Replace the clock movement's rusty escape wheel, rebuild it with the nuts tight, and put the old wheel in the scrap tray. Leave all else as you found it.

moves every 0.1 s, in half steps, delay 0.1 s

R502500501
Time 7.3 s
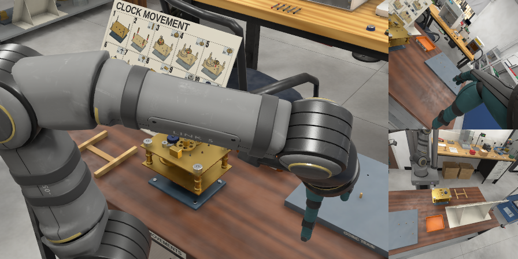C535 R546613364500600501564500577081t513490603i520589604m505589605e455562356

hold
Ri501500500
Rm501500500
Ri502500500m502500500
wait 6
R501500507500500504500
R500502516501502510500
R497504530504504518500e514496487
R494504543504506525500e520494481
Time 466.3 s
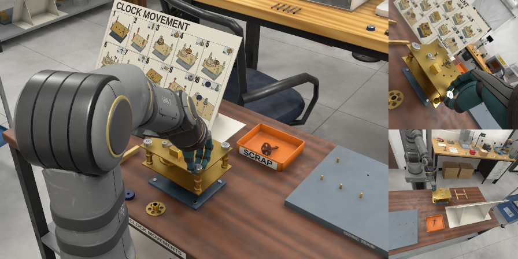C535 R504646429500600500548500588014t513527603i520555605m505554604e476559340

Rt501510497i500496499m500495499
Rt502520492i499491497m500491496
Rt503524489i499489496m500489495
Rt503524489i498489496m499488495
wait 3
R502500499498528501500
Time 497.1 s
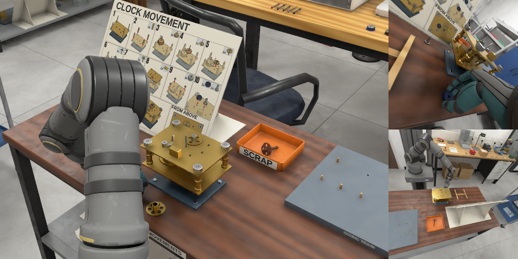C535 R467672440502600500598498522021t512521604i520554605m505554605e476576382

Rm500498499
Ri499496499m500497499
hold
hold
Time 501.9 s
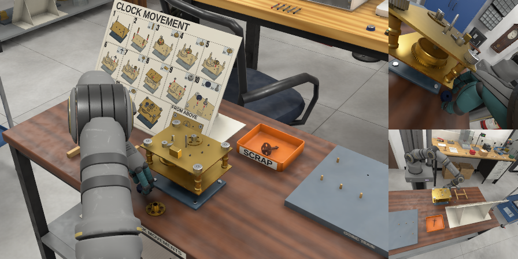C535 R473672445512599504559496419030t513518604i520560606m505561605e469593394

hold
R502500499
Rt500504500i500496500m500497500
Rt500506500i500494500m500495500
Ri500494500m500495500
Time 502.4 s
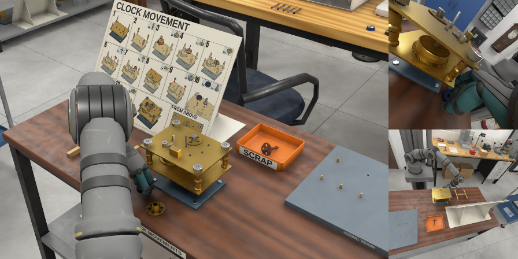C535 R473672445512599504559496419027t512519605i520559606m505560605e469593394

Rt500505500i500494500m500495500
Rt501500500i500499500m500495500
Rm500495500
Rt500502500i500496499m500499500
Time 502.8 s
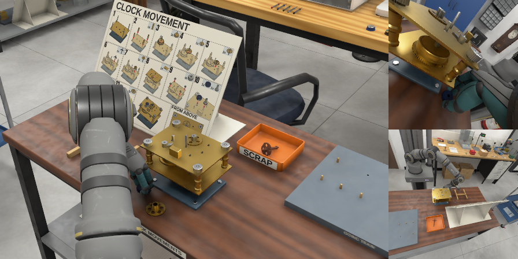C535 R473672445512599504559496419021t513521605i520555606m505554606e469593394

Rt500507499i499494499m500499499
Rt500511497i499493498m500498498
Rm500497498
Rm500496499
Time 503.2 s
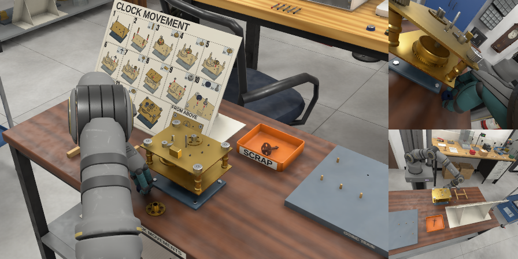C535 R473672445512599504559496419019t512522605i520554606m505553605e469593394

Rt501510498
hold
R499494498
R496486493
R491476490
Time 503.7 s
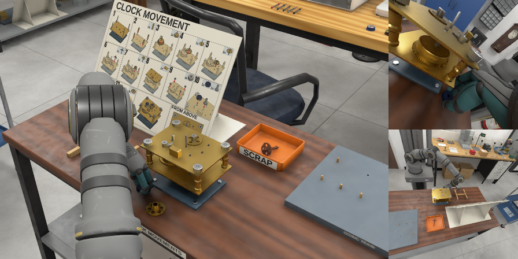C535 R473672445512599504559496419019t512522605i520554606m506553605e469593394

R489472487
R489470487
R489470487
R492462488498490501500e488474481
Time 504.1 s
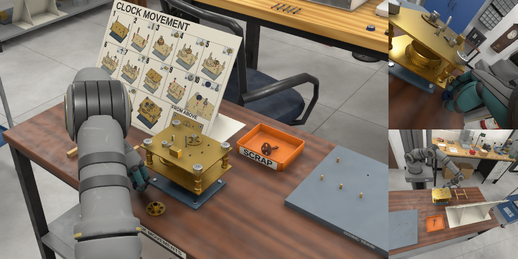C535 R471668443512599504559496419019t512522605i520554606m506553605e468590392

R495450491498476501500e485464471
R498434494500458500500
R501416497500442500500
R504402499500430500500
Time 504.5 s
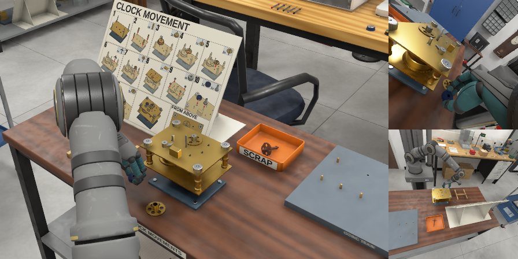C535 R470661442511599505568496427019t512522605i520554606m506553605e466584388

R504396501500422500500
R514404506500420500500
R530426516499420498500t502510498
R551454530499422498500
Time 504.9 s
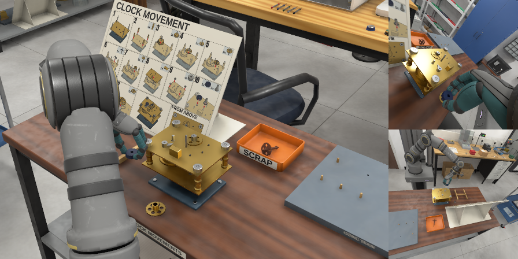C535 R471644442507599510592497462019t512522605i520554606m506553605e468572376

R572480542499422498500
R583498549500424500500
R587506550500426500500
R577512543500436500500
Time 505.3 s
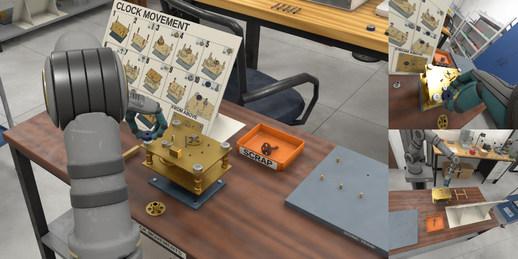C535 R481639448503599512600496507019t512522605i520554606m506553605e473566367

R557516532500452500500
R536516520500472500500
R518512509
hold
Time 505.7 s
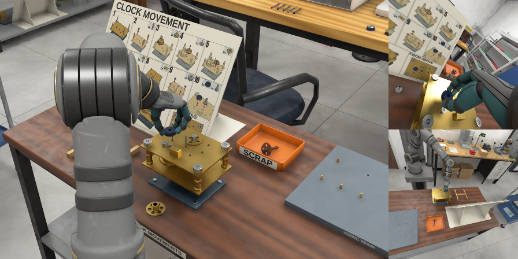C535 R491641455499599512593496538019t513522605i520554606m506553605e477565365

R504502499503498501500
hold
hold
hold
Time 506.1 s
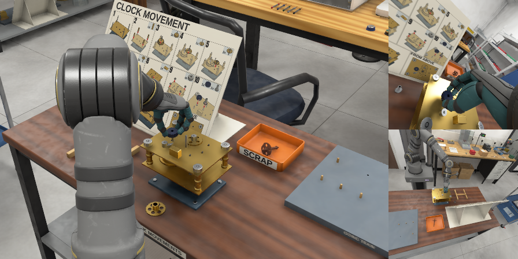C535 R491642455499599512592496540019t513522605i520554606m506553605e477565365

hold
R501500502
R499502504
R499506503
R501510502
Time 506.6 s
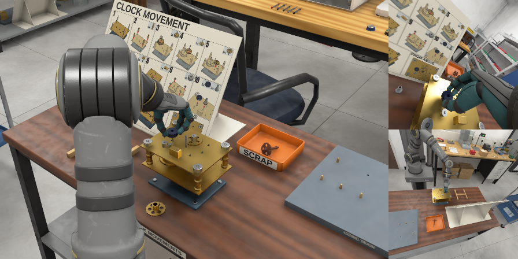C535 R491642455499599513592496540019t513522605i520554606m506553605e477565365

R502512499
R502514499
R502498499
hold
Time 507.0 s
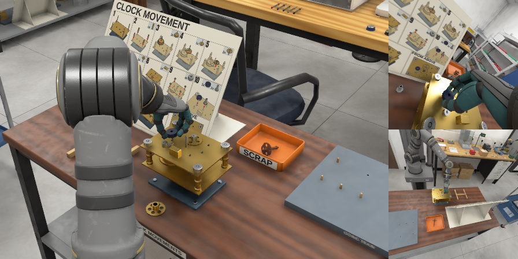C535 R491644455499599513592496540018t513522605i521554605m506553605e477565366

hold
hold
hold
hold
R504498499500492500500
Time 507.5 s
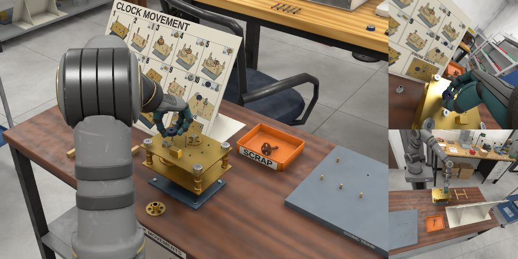C535 R491643456499599513592496540019t513522605i521554606m506553605e477565365

R504500499500484500500
R504500499500476500500
R502500499500474500500
R502500499500472500500
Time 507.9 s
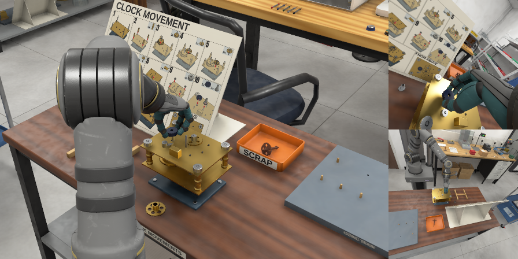C535 R491643455498599512587496550019t513522605i521554606m506553605e478564363

R502498499500474500500
R504500499500482500500
hold
hold
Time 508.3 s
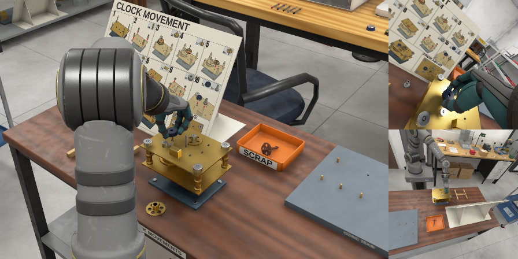C535 R491643455496599512580496559019t513522605i521554606m506553605e478564362

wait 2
R502502499
R502506499
R502510499
R502510499
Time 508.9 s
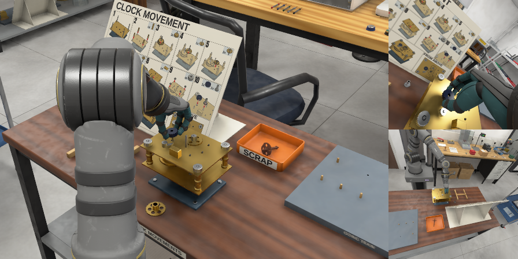C535 R491644455496599512580496560019t513522605i521554606m506553605e478564362

R502498499
R502498499
hold
hold
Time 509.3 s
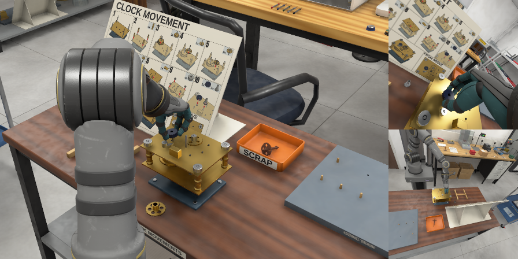C535 R491644455496599512580496560018t513522605i521554606m506553605e478564362

hold
hold
Rt500510497i499495499
R502498499
R502496499
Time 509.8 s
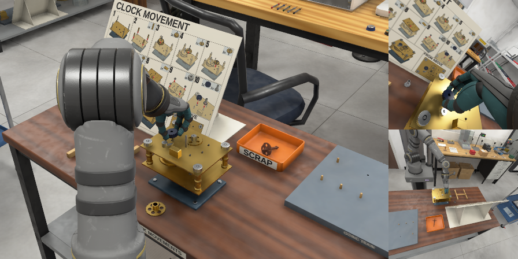C535 R491644455496599512580496560018t513522605i521554606m506553605e478564362

hold
R502496499
hold
hold
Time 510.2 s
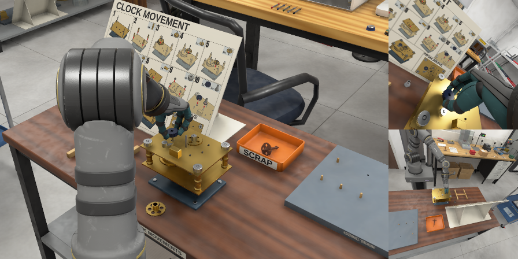C535 R491643455496599512580496560018t512523604i521554606m506553605e478563362

hold
R502498499500510500500
R502498499500522500500
R500500500500530500500
R500500500500532500500
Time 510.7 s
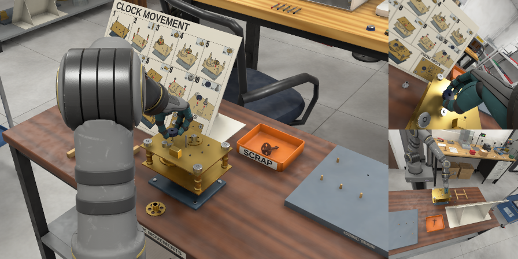C535 R491643455497599512584496554018t512523604i521554606m506553605e478564362

R502500499500532500500
R502498499502532499500
R501500497500534500500t501509498i499494499m500495498
R502498499500534500500
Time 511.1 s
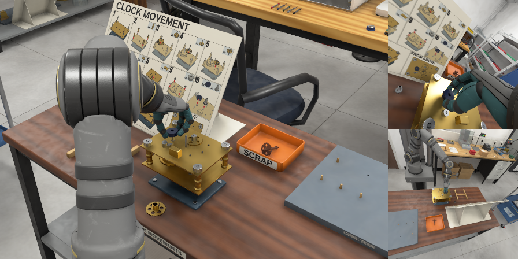C535 R491643456500599513593496537018t512523604i521554606m506553605e477565366

R500500500500534500500
R502498499500530500500
R502500499500522500500
hold
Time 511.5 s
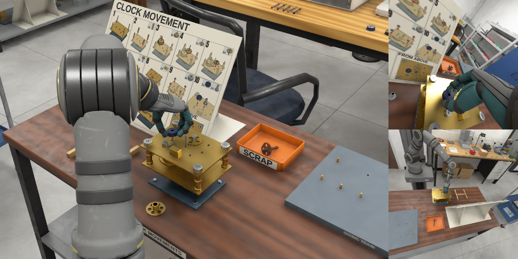C535 R491643456502599513598496519018t512522604i521554606m506553605e476567370

hold
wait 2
R502502499
R502506499
R501510497
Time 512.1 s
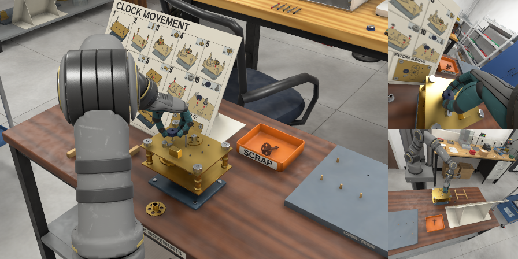C535 R491643456502599512599496515018t512522604i521554606m506553605e475568371

R501510497
R502498499
hold
hold
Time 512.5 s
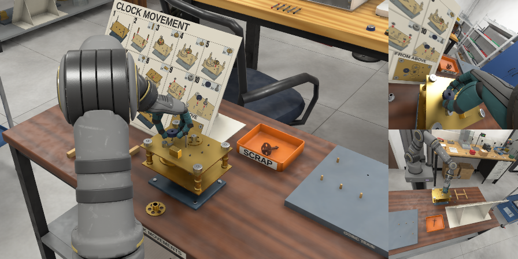C535 R491644455502599512599496515018t513522604i521554606m506553605e475568371

hold
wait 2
R501496497
R501494497
hold
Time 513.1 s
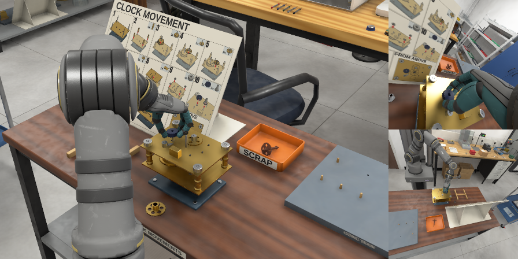C535 R491644456502599512599496515018t513522604i521554606m506553605e475568371

R502496499
hold
hold
hold
R502498499500490500500
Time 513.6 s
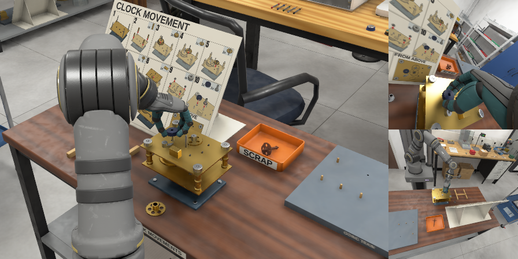C535 R491643455502599512599496515018t513522604i521554606m506553605e475568371

R504496499500482500500
R504494499500474500500
R502492499500472500500
R502492499500472500500
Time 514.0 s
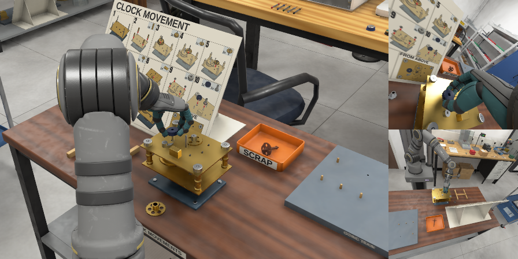C535 R491643455501599513597496525018t513522604i521554606m506553605e476567369

R502494499500474500500t502509498i498493498m499496498
R502494499501482502500
hold
R502498499
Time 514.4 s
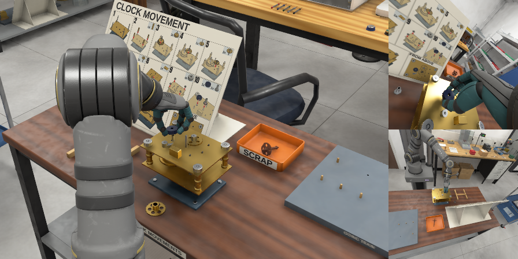C535 R491642455499599513592496538018t513522604i520554606m505552605e477565366

hold
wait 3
Rt500510498i499493498m500497499
R503500497
R503502497
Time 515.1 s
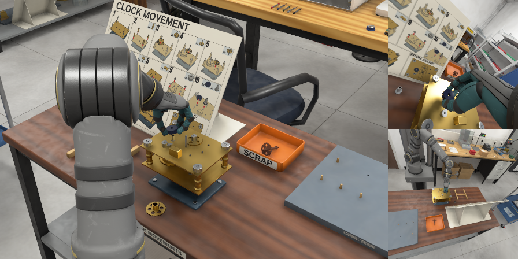C535 R491642455499599513592496539018t513522604i520554606m505552604e477565365

R503504497
R503506497
R503508497
R502510499
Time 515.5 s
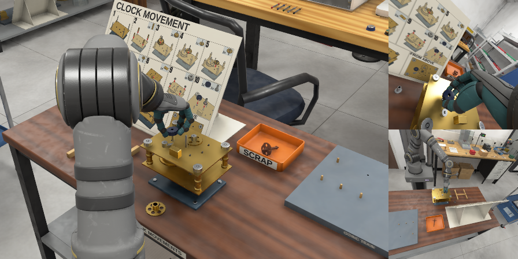C535 R492643455499599513592496539018t512522605i520554606m505552605e477565365

R502510499
R502510499
R502510499
R502510499
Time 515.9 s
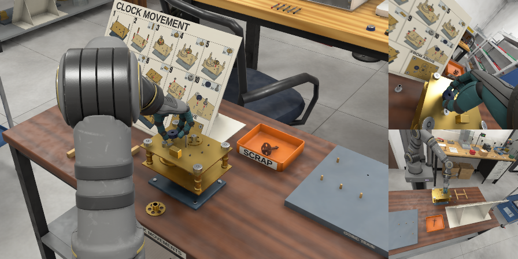C535 R492644455499599513592496539018t512522605i520554606m505552605e477565366

R502508499
hold
hold
hold
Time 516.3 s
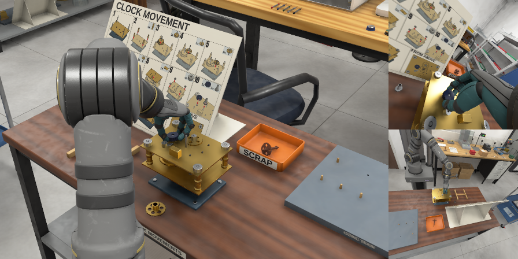C535 R492646455499599513592496539018t512522605i520554606m505552605e477566366

hold
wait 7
Rt500510498m501498499
hold
hold
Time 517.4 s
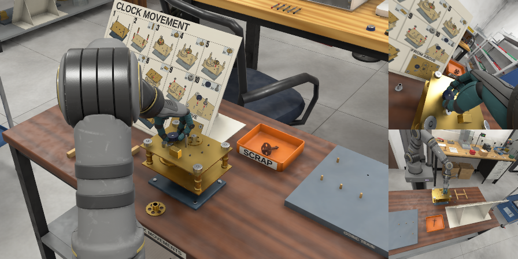C535 R492646455499599513592496539018t512522605i520554606m505553605e477566366

Rt500505499i499497499m500498500
Rt501500500i499500500m499500500
Rt500499500i500501500
Rt500498500i500501500m500501500
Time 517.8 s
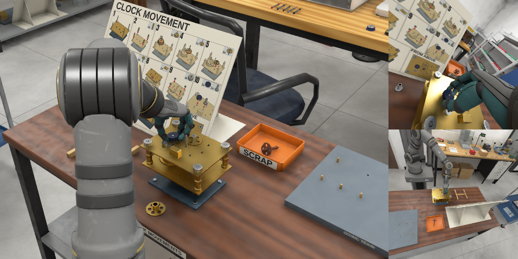C535 R492646455499599513592496539020t513522605i520555606m505553605e477566366

Rt499498500i500502500m500502500
Rt499497500i500502500m500503500
Rt499495500i500503500m500504500
Rt499494500
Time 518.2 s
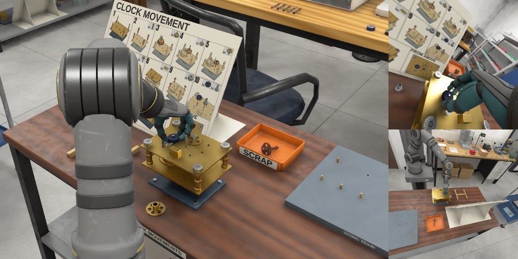C535 R492646455499599513592496539024t513520605i520557606m505556605e477566366

hold
Rt498495500
hold
R501488497t498495500
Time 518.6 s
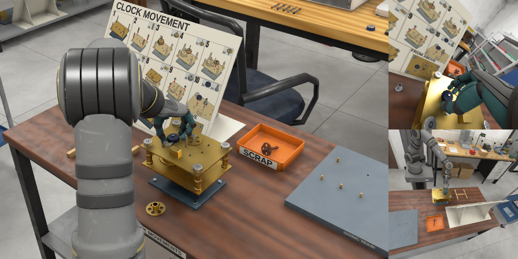C535 R492646455499599513592496539029t514518605i520559606m505558605e477566366

R501468497t497496500
R511452496i500499500m500499500
R528448495496502499500t498500500
R558462490491504499500t501506500i500498499
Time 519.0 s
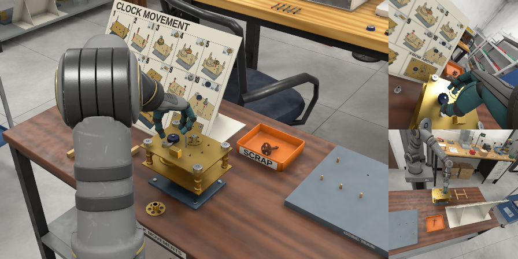C535 R492641455499599513592496539032t511514605i520559606m505558605e477565365

R589480484485506499500t501507500
R605494481483506499500t501507500i500498499m500498500
R605500481483508499500t501505499i500496499m500498499
R582502486487506500500t502517495i499490498m500491497
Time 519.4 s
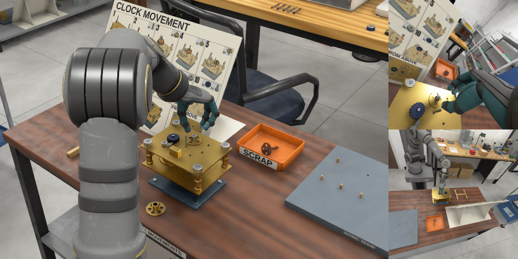C535 R506638452500600504593499536023t512521605i520556605m505557605e480564364

R548502491t500504499i500499500m500498500
R520500496t501513496i499495498m500494498
Rt499493502i500505501m500504501
Rm500504501
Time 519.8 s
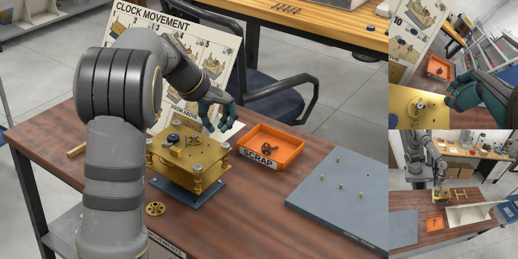C535 R514638451500600500594500534006t513532602i520551604m505551603e482565365

hold
R499500503
R482500516
R460500534499502498500t500500501
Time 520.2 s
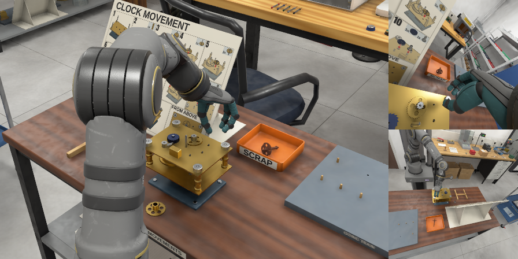C535 R514638451500600500594500534019t512523604i520555605m505556605e482565365

R430500558501504497500i500499500m500499500
R405500577501506497500t500501500
R386500591503506497500t501507498i500497499m500497499
R379502595503506495500t500501499i500499500m500499500
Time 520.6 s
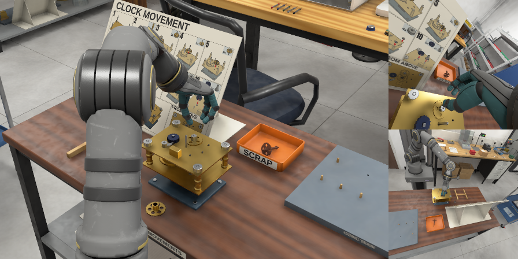C535 R502638461501600500595499532018t512524605i520555605m505555605e480569372

R383518594503506495500t500505499i500499500m500499500
R395540584503506495500t500498501
R427578559t501506498i500497499m500497499
R462604531503504497500t500497501i500500501m500500501
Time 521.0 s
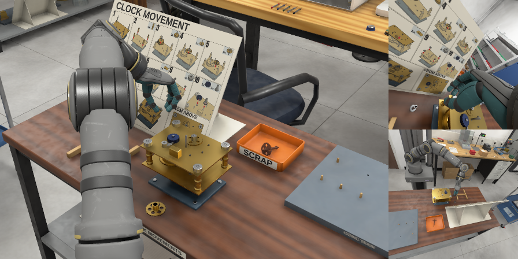C535 R483642476504600501596496528014t513527604i520553605m505553605e472583388

R487604511i500501501
R497584503501504497500
R500550500
hold
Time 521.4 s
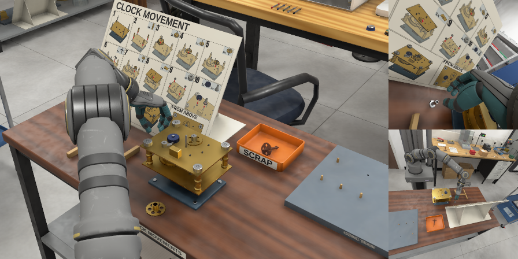C535 R479658479506600501596494526016t513525605i520553606m505553606e468593394

hold
hold
hold
R499512498
R499526498
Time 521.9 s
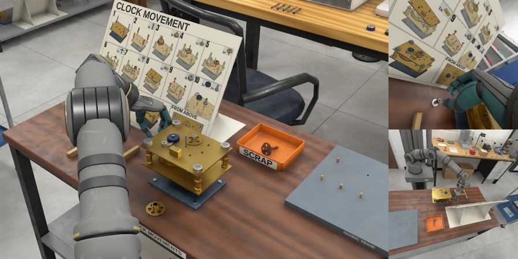C535 R479660479506600501596494526016t513525605i520553606m505553606e468594395

R499536498
R499536498
R501532497
R501530497
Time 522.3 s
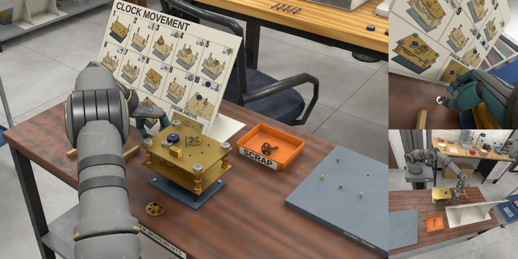C535 R479665479506600501596494526016t513525605i520553606m505554606e467596395

R502520499
R502510499
hold
hold
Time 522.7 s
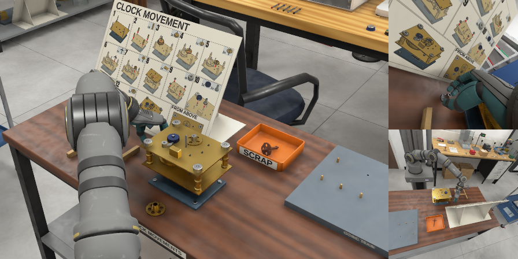C535 R479669479506600501596494526016t513525605i520553606m505554606e467597396

Rt500506500i500494500m500494500
hold
Rt500506500i500494500m500494500
Rt500504499i500496499m500498499
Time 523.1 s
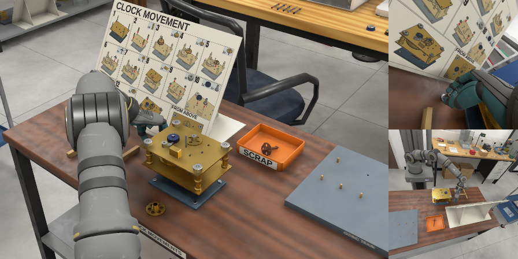C535 R479669479506600501596494526007t513529605i520549606m505549606e467597396

Rt501508498i499495498m500496498
Rt500501500i500499500m500499500
hold
hold
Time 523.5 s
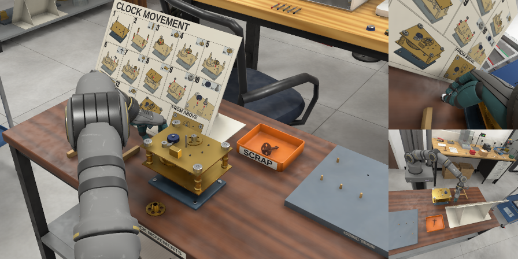C535 R479669479506600501596494526003t513531605i520547606m505547606e467597396

Rt500501500
Ri500500499m501500500
hold
Rt500502499m501500499
Rm500500499
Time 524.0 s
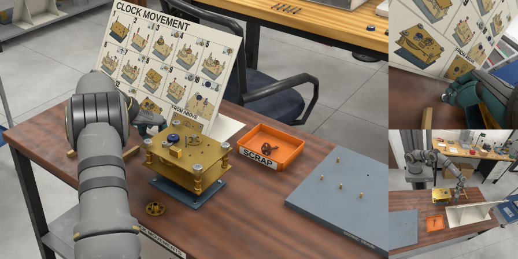C535 R479669479506600501596494526003t512531605i520547605m506547606e467597396

hold
Ri500499500
hold
hold
